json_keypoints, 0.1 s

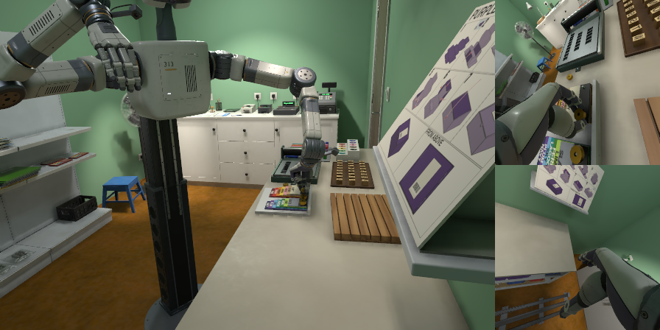R 457 -325 524, 0 0 -100, 100 0 0, 96, tips 15 -12 123, 21 106 124, 4 106 125, -13 107 122, -28 104 102. L 392 372 55, 0 0 -100, 92 -40 0, 19, tips 15 -29 124, 24 -62 126, 6 -64 125, -10 -43 56, -22 -41 51. Base. Camera 1233 -605 559, -74 60 -29, 64 77 -5
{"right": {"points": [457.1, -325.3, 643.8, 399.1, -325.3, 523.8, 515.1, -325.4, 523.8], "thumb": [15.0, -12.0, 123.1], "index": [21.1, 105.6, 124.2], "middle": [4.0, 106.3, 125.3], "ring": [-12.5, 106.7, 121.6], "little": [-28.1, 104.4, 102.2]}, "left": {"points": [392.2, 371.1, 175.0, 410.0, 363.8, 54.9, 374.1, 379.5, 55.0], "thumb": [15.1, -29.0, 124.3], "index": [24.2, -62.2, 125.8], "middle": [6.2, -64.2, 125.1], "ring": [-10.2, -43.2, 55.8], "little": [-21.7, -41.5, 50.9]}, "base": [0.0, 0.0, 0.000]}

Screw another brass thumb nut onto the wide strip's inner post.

{"right": {"points": [456.3, -325.8, 644.0, 398.4, -325.7, 523.9, 514.4, -325.8, 524.0]}, "left": {"points": [391.9, 370.1, 180.2, 414.7, 373.3, 60.2, 369.3, 367.9, 60.2], "thumb": [16.1, -24.6, 123.8], "index": [24.2, -65.8, 125.3], "middle": [6.2, -67.8, 124.6], "ring": [-10.3, -43.4, 55.5], "little": [-21.0, -40.7, 51.7]}, "base": [0.1, -0.2, 0.000]}
